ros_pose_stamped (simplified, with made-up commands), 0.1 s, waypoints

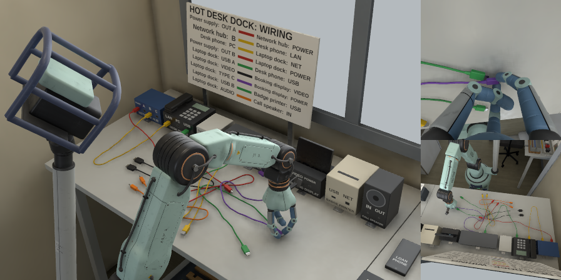R 460 -100 20, -8 -8 -99, -54 -83 11, 31, tips 0 28 102, 9 14 148, -13 22 151. Base. Camera -501 -759 1179, 59 56 -58, 65 -76 -7
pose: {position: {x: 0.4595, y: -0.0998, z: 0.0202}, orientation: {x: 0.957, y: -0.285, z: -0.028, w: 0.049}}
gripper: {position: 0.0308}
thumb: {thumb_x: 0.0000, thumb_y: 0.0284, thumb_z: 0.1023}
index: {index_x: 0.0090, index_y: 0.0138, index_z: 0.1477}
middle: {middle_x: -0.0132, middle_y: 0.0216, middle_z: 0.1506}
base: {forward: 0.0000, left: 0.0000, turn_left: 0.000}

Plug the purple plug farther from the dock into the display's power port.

pose: {position: {x: 0.4593, y: -0.0999, z: 0.0179}, orientation: {x: 0.957, y: -0.285, z: -0.028, w: 0.050}}
gripper: {position: 0.0157}
thumb: {thumb_x: 0.0000, thumb_y: 0.0283, thumb_z: 0.1007}
index: {index_x: -0.0071, index_y: 0.0129, index_z: 0.1403}
middle: {middle_x: 0.0039, middle_y: 0.0165, middle_z: 0.1435}
base: {forward: 0.0000, left: -0.0003, turn_left: 0.000}
